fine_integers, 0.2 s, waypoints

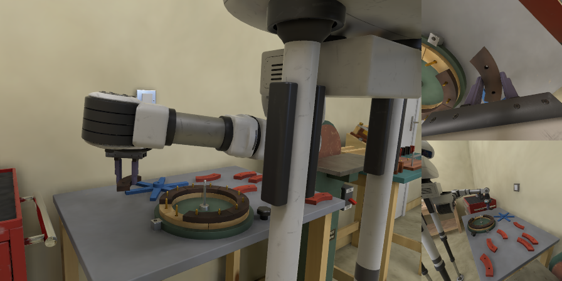R 673 209 95, 1 1 -100, 66 75 1, 37. Base. Camera -143 488 351, 80 -58 -15, -59 -81 3
67267,20872,9522,11083,29368,232,3697,0,0,0

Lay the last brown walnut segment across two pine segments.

61414,18497,9534,7164,30612,24,2724,-29,0,-1
